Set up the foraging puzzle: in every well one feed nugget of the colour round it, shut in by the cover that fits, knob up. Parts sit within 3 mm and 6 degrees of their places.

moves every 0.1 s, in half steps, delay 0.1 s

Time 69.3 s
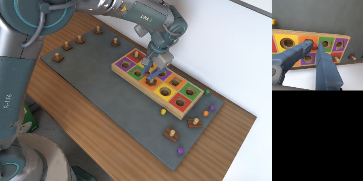C551 R527640385486598516438479576017e467536325

R585500433497500498500
R586504435
R583516441498500496500
R575530447
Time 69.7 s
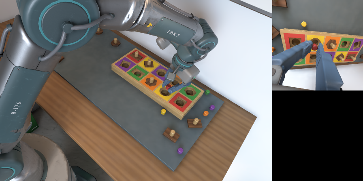C551 R544640372487598515438480576017e475540323

R546540467
R516540486
R499522497
hold
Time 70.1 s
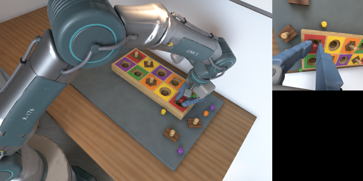C551 R555649364487598514438481576017e484546322

R497496501498500499500
R497498501
hold
hold
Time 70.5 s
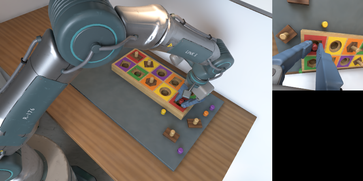C551 R555649365488598514438482576017e484546322

hold
R496496500
hold
hold
R497496501
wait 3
R498498499500500500503
hold
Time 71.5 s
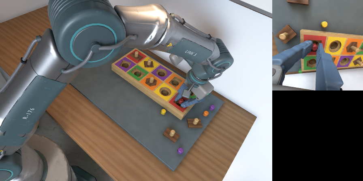C551 R555649365488598514438482576017e483546322

hold
hold
hold
hold
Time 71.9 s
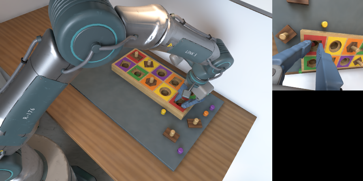C551 R555649365488598514438482576020e484546323

hold
R481478493498500506500
R461460483497498512506
R437466472494496517500
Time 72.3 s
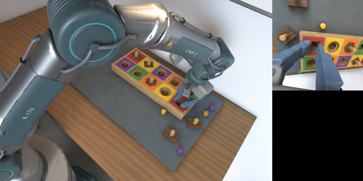C551 R552645363483598513439480576020e482545321

R421490464493494522500
R431514470493496522500
R452526478494496517500
R476520489495498511500
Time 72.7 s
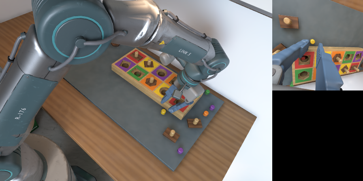C551 R538647357469595507439475575026e480543320

hold
hold
hold
R497522498
R497544498
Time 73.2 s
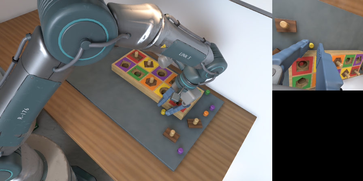C551 R537649357468594506440474575026e481544321

R498540496
R499522497
R498508499
hold
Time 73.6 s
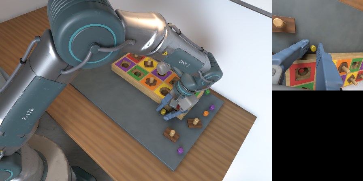C551 R537656356467594506440474575026e484546322

hold
R498496499500498500491
hold
hold
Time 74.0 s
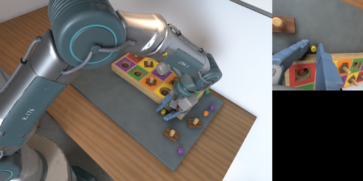C551 R537657356467594506439474575026e484546322

hold
R497494498
R498476499
R498460499
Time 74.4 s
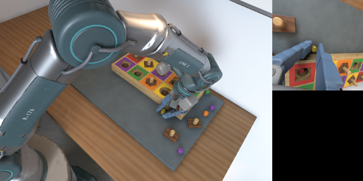C551 R537656356467594506439474575017e483546322

R497468501
hold
hold
hold
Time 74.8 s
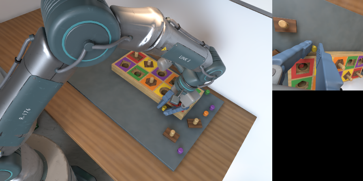C551 R537651356467594506439474575017e482544321

hold
R498472506
R501452517499500497500
R505452544496500495500
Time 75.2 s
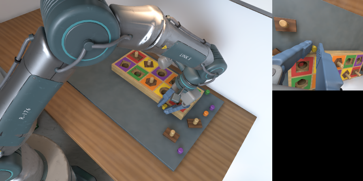C551 R538646358468595506439475575017e480543321

R508468568
R510494579497500498500
R508514571497500498500
R502526543497500498500
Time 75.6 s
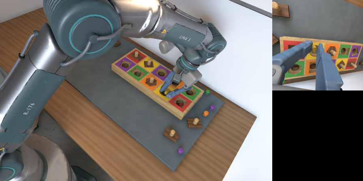C551 R540644373470595502438479576017e482548329

R500528514
R497516501
hold
hold
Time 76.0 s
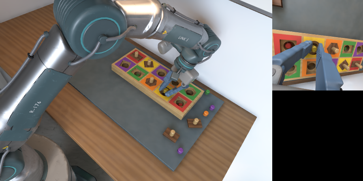C551 R540648375470595502438479576017e483550331

R498496499501500498503
hold
hold
hold
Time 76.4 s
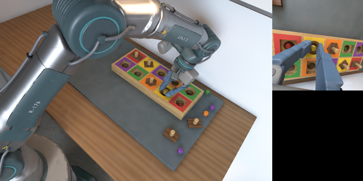C551 R540648375471596502438479576020e483549331

hold
hold
hold
hold
